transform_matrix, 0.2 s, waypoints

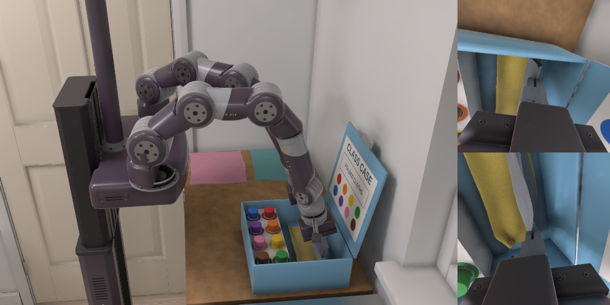R 525 -243 86, 27 0 -96, 96 0 27, 2. L 526 -73 88, 28 0 -96, 96 0 28, 2. Base. Camera 162 -1272 1009, 8 87 -49, 100 -10 -1
right matrix: 0.004 0.962 0.273 0.525 1.000 -0.004 -0.001 -0.243 0.000 0.273 -0.962 0.086; gripper: 0.002
left matrix: 0.004 0.960 0.281 0.526 1.000 -0.004 0.000 -0.073 0.001 0.281 -0.960 0.088; gripper: 0.002
base: 0.000 0.000 0.000

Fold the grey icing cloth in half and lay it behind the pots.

right matrix: 0.004 0.979 0.204 0.512 1.000 -0.004 -0.002 -0.244 -0.001 0.204 -0.979 0.076; gripper: 0.000
left matrix: 0.004 0.977 0.212 0.513 1.000 -0.004 -0.001 -0.072 0.000 0.212 -0.977 0.077; gripper: 0.000
